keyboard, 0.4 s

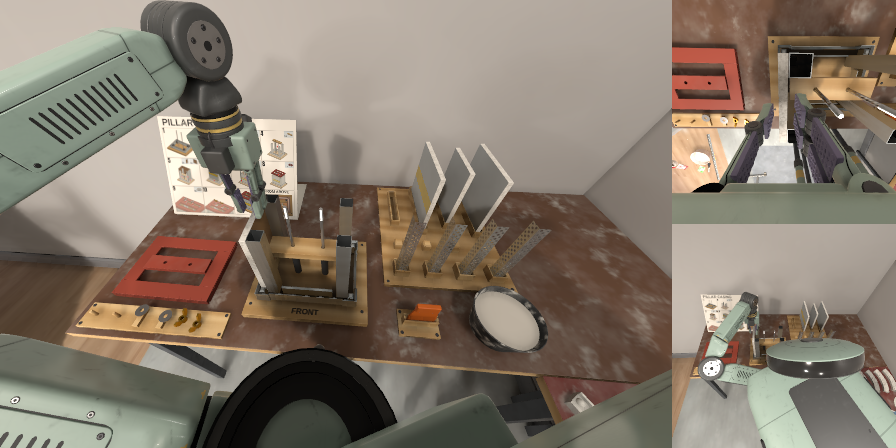R -166 293 328, 0 100 0, 100 0 -8, 26. Base. Head -17 47. Camera 529, 0 73 68, 100 0 0

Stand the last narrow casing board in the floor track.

> d41 r24 w17 z9
